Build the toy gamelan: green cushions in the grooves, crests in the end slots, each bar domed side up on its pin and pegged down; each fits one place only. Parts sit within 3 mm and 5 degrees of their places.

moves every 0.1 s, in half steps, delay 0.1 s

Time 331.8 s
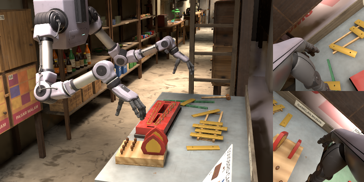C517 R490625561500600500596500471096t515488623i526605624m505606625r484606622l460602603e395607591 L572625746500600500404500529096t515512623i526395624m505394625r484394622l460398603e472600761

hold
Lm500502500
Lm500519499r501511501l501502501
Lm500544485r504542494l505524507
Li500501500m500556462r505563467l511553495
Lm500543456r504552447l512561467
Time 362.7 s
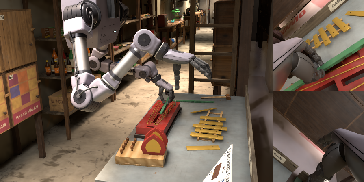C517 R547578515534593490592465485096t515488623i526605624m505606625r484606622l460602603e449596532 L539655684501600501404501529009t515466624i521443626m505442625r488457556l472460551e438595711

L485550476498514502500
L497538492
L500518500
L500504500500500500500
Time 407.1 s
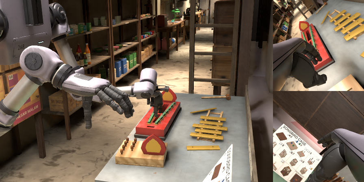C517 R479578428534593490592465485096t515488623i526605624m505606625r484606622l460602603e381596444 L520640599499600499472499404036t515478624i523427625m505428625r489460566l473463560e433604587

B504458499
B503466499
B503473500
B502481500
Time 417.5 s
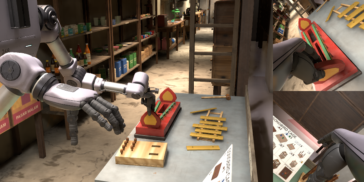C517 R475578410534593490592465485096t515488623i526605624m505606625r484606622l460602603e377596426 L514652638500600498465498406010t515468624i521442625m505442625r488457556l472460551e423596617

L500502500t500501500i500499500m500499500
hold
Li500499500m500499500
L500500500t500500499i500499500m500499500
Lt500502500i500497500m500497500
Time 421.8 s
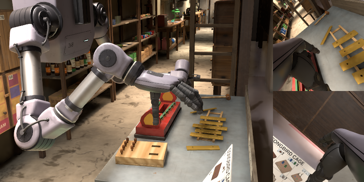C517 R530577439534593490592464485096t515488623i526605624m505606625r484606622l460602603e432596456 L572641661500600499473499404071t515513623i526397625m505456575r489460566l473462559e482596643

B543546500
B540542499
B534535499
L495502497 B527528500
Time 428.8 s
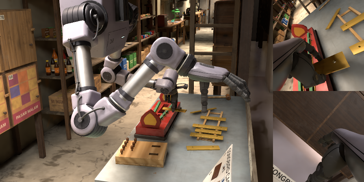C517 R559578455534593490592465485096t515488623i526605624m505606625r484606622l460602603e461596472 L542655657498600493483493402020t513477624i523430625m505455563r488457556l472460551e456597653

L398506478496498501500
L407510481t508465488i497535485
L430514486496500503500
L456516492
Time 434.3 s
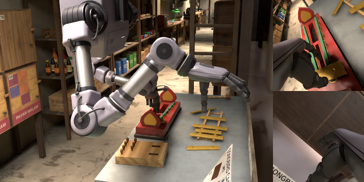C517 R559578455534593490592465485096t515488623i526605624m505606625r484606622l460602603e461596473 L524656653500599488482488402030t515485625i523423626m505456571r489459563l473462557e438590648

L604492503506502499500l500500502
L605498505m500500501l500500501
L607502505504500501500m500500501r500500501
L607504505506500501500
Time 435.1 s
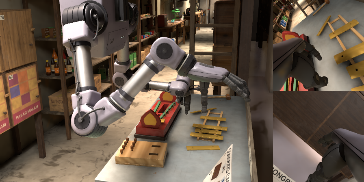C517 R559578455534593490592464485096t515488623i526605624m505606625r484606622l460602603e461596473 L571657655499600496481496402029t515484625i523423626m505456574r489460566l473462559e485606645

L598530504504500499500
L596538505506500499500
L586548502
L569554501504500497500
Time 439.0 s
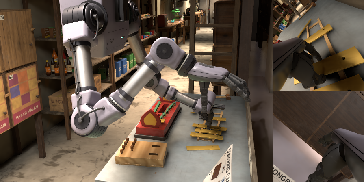C517 R559578455534593490592465485096t515488623i526605624m505606625r484606622l460602603e461596473 L597682657500600500480500402020t512478624i522431625m505455563r488458556l472460551e515603632

hold
L500480502
L498460502
L489438504502498500500
L477424506t509465487r500499500
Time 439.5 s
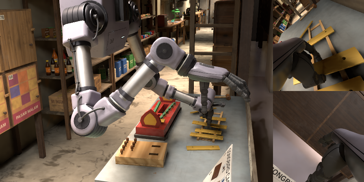C517 R559578455534593490592465485096t515488623i526605624m505606625r484606622l460602603e461596472 L596675657500600500480500402020t513478624i522431625m505455563r488458556l472460551e512604634

L457420512
L442422517502500500500
L429428521
L424438520502498500500
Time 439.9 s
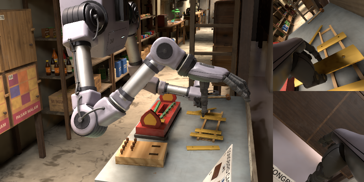C517 R559578455534593490592465485096t515488623i526605624m505606625r484606622l460602603e461596472 L587661659501600501481502402020t516478624i522431625m505455563r488457556l472460551e502606640

L422446520502498500500
L424456520502498500500
L432464519502498500500
L448474516
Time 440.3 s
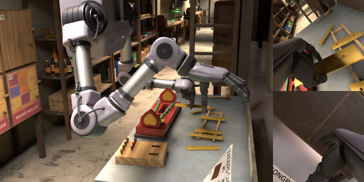C517 R559578455534593490592465485096t515488623i526605624m505606625r484606622l460602603e461596472 L569650664502600503482503402020t516478624i522431625m505455563r488457556l472460551e483603653

L471484509
L489494504502500502500
hold
hold
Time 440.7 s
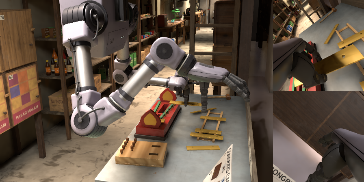C517 R559578455534593490592465485096t515488623i526605624m505606625r484606622l460602603e461596473 L565649665501600504482504402020t516478624i522431625m505455563r488457556l472460551e479602655

hold
hold
L502498502
hold
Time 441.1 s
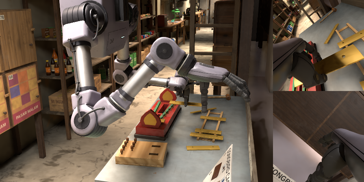C517 R559578455534593490592465485096t515488623i526605624m505606625r484606622l460602603e461596473 L565649665501600504482504402020t516478624i522431625m505455563r488457556l472460551e479602655

hold
hold
Lt505464487
B498507500
B496520500
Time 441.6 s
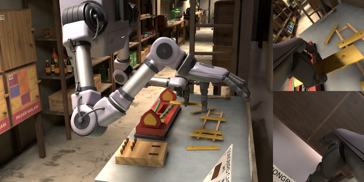C517 R559578455534593490592465485096t515488623i526605624m505606625r484606622l460602603e461596473 L565649665501600504482504402020t515478624i522431625m505455563r488457556l472460551e480602656

B494535500
B493547500
B492556500
B491561500
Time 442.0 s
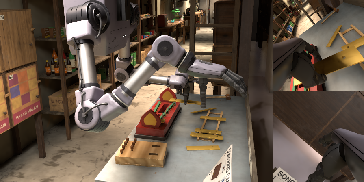C517 R562577471534593490592465485096t515488623i526605624m505606625r484606622l460602603e464596491 L567649680501600504482504402020t514478624i522431625m505455563r488457556l472460551e482602674

B490562500
B491558500
B492552500
B493543500
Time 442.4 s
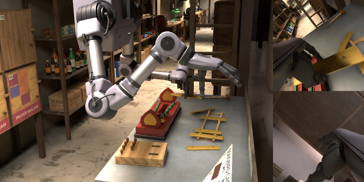C517 R566578496534593490592465485096t515488623i526605624m505606625r484606622l460602603e468596516 L571649706501600504482504402020t514478624i522431625m505455563r488457556l472460551e486602699

B495531500
B497516500
hold
hold
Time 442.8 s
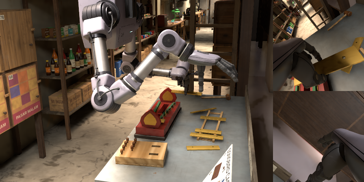C517 R567578508534593490592465485096t515488623i526605624m505606625r484606622l460602603e469596525 L573649717501600504482504402020t514478624i522431625m505455563r488457556l472460551e487602707

hold
hold
hold
hold
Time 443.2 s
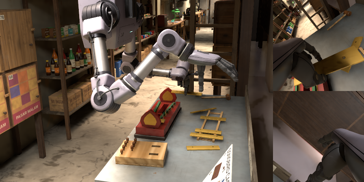C517 R567578507534593490592465485096t515488623i526605624m505606625r484606622l460602603e469596524 L573649716501600504482504402020t514478624i522431625m505455563r488457556l472460551e487602707

L498496500
L481488506
L457482512502500500500t508464487
L437478520502498500500
L421476523502498500500
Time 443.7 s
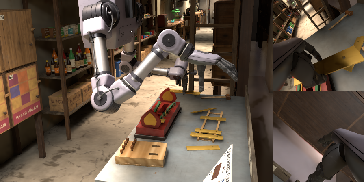C517 R567578507534593490592465485096t515488623i526605624m505606625r484606622l460602603e469596524 L569647718502600505482505402020t514478624i522431625m505455563r488457556l472460551e484601710

L413474526502498500500
L409480527504498499500
L417498525
L429520523502498500500
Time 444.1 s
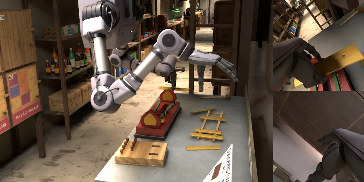C517 R567578507534593490592465485096t515488623i526605624m505606625r484606622l460602603e469596524 L549643723502600507484507402020t516478624i522431625m505455563r488457556l472460551e465588722

L458546516
L485564507
L500564500
L502546500
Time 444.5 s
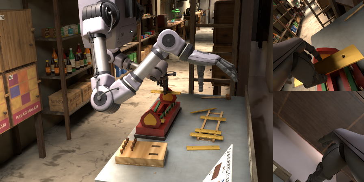C517 R567578507534593490592465485096t515488623i526605624m505606625r484606622l460602603e469596524 L541654726502600507484508402020t516478624i522431625m505455563r488457556l472460551e460588718

L500524502
hold
hold
hold
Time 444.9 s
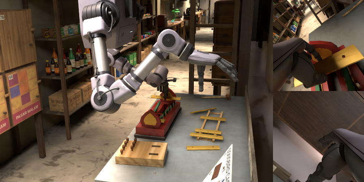C517 R567578507534593490592465485096t515488623i526605624m505606625r484606622l460602603e469596524 L542659726502600508484508402020t516478624i522431625m505455563r488457556l472460551e460590716

hold
hold
L502496500
hold
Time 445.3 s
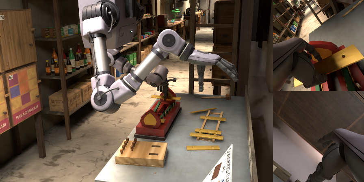C517 R567578507534593490592465485096t515488623i526605624m505606625r484606622l460602603e469596524 L542659726502600508485508402020t516478624i522431625m505455563r488457556l472460551e460590716

hold
hold
L500504500500502498500
L500512500497504496500
L500512500
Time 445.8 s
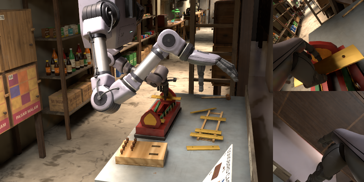C517 R567578507534593490592465485096t515488623i526605624m505606625r484606622l460602603e469596524 L542659726503600507484508402020t516478624i522431625m505455563r488457556l472460551e460590716

L500508502
L502504500
L500504498t505464487
L500502500
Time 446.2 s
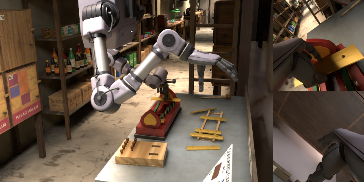C517 R567578507534593490592465485096t515488623i526605624m505606625r484606622l460602603e469596524 L542662726504600506483507402020t516478624i522431625m505455563r488457556l472460551e459590715

L502500502
L503500504
L500500502
L498500500
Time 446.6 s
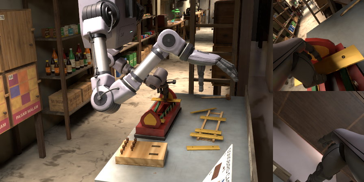C517 R567578507534593490592465485096t515488623i526605624m505606625r484606622l460602603e469596524 L542663726504600506483507402020t514478624i522431625m505455563r488457556l472460551e460590715

L496502501
L498506500
L502508500
L502506498
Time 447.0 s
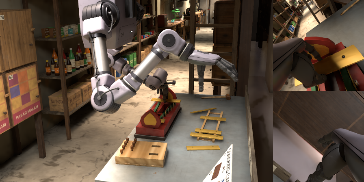C517 R567578507534593490592465485096t515488623i526605624m505606625r484606622l460602603e469596524 L542664726504600506483507402020t514478624i522431625m505455563r488457556l472460551e460591714

L502504500
L500504500
L500504500
hold
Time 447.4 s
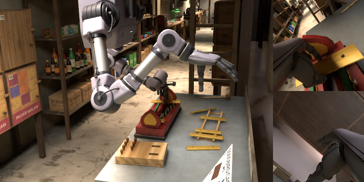C517 R567578507534593490592465485096t515488623i526605624m505606625r484606622l460602603e469596524 L542666726504600506483507402020t515478624i522431625m505455563r488457556l472460551e460591713

hold
hold
L502502500t503481496i498518495
Lt501500500i500501500
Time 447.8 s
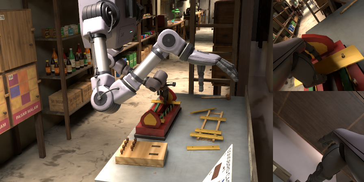C517 R567578507534593490592465485096t515488623i526605624m505606625r484606622l460602603e469596524 L542666726504600506483507402020t515478624i523430625m505455563r488457556l472460551e460592713

L500500500t500501500i500499500
hold
Lt500501500i500500499
hold
Lt500504500i500496500m500500501
Lt501504499i501495500m500501505r500502504l500501504
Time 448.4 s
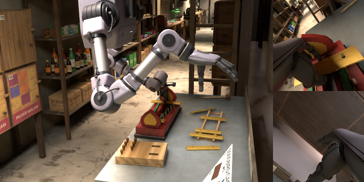C517 R567578507534593490592465485096t515488623i526605624m505606625r484606622l460602603e469596524 L542666726504600506483507402024t514481624i523428625m505455563r488457556l472460551e460592713

Lt501502500m500500506r500503506l500501505
Li500498500m500500506r500503507l500501506
Lt500498500m500500506r500501506l500501505
Lm500501505
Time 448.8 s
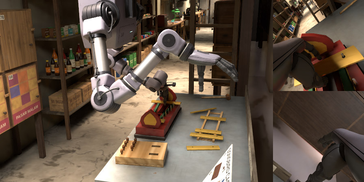C517 R567578507534593490592465485096t515488623i526605624m505606625r484606622l460602603e469596524 L542666726504600506483507402029t515484624i523423625m505456569r489460562l473461555e460592713

Li500501500l500501502
Lm500500502r500500501
L500488498t500501500i500499500l500500501
L500464498
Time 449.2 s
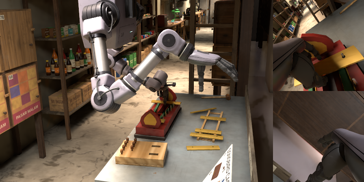C517 R567578507534593490592465485096t515488623i526605624m505606625r484606622l460602603e469596524 L542666726504600506483507402027t515482624i523424625m505456574r489460565l473462559e460591713

L500434500
L500410502
L519416490i500501500
L552442472
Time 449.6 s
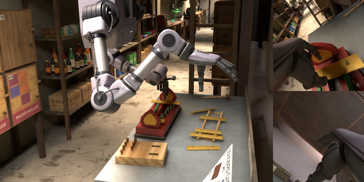C517 R567578507534593490592465485096t515488623i526605624m505606625r484606622l460602603e469596524 L542651726504600506483507402029t515483624i523423625m505456574r489460566l473462560e460586721

L581474455498500502500
L594498446
L598512445496500503500
L596520446
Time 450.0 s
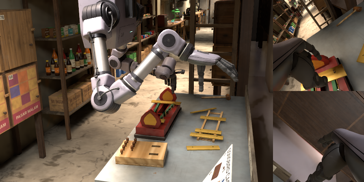C517 R567578507534593490592464485096t515488623i526605624m505606625r484606622l460602603e469596524 L559647717503600505483506402028t515483624i523423625m505456574r489460566l473462560e475600707

L600524445498502500500
L598528445498502500500
L596532448
L594536448498500500500
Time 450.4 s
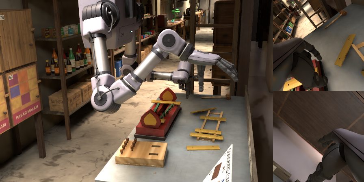C517 R567578507534593490592464485096t515488623i526605624m505606625r484606622l460602603e469596524 L579652705502600503482504402028t515483624i523423625m505456574r489460566l473462560e495607690

L590540449496500501500
L589546451496502501500
L585554454
L576560458498500500500
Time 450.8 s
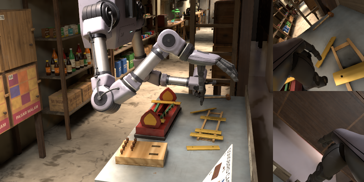C517 R567578507534593490592464485096t515488623i526605624m505606625r484606622l460602603e469596524 L599662695500600501481501402028t515483624i523423625m505456574r489460566l473462560e515606677

L555558469
L533554482
L513540494
L502520500
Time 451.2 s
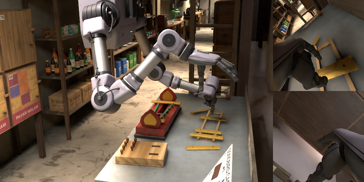C517 R567578507534593490592464485096t515488623i526605624m505606625r484606622l460602603e469596524 L609673689499600501482501402028t515483624i523423625m505456574r489460566l473462560e526603671

hold
hold
hold
L500510500500502500500
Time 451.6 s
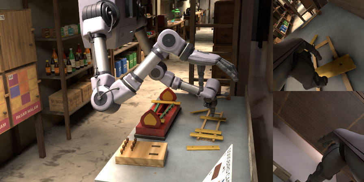C517 R567578507534593490592465485096t515488623i526605624m505606625r484606622l460602603e469596524 L609674689500600501482501402028t515483624i523423625m505456574r489460566l473462560e526603671

L502520500
L502526500
L500528500
L500524500
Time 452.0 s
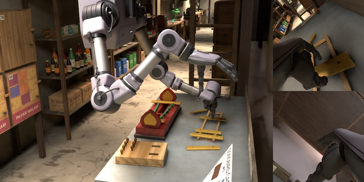C517 R567578507534593490592465485096t515488623i526605624m505606625r484606622l460602603e469596524 L609679689500600501481501402028t515483624i523423625m505456574r489460566l473462560e528602670

L500518500
L500510500
L500504500498500500500
hold
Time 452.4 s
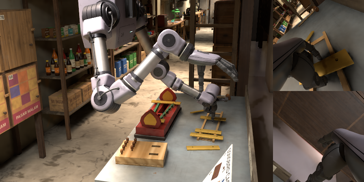C517 R567578507534593490592465485096t515488623i526605624m505606625r484606622l460602603e469596524 L609682689500600500481500402028t515483624i523423625m505456574r489460566l473462560e530601670

hold
Lt500499500i500501500
Lt500496500i500504500
hold
Lt500496500i500504500
